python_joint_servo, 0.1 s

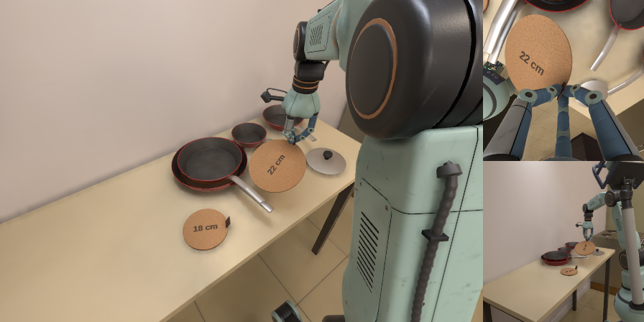R joints 36 7 94 7 70 42, 372 -254 178, 1 -1 -100, 17 -98 1, 0, tips 0 -11 146, 5 2 145, -5 3 145. Torso joints 166. Base. Camera 46 162 571, 59 -42 -69, -58 -81 0
arm.servo_j([0.628, 0.123, 1.634, 0.123, 1.217, 0.735])
arm.gripper.move(0.000)
arm.move_thumb(0.000, -0.011, 0.146)
arm.move_index(0.005, 0.002, 0.145)
arm.move_middle(-0.005, 0.003, 0.145)
torso.move(0.166)
base.move(0.000, 0.000, 0.000)

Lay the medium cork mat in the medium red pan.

arm.servo_j([0.540, 0.161, 1.467, 0.103, 1.339, 0.860])
arm.gripper.move(0.027)
arm.move_thumb(0.000, 0.013, 0.131)
arm.move_index(-0.022, -0.012, 0.121)
arm.move_middle(0.022, -0.012, 0.122)
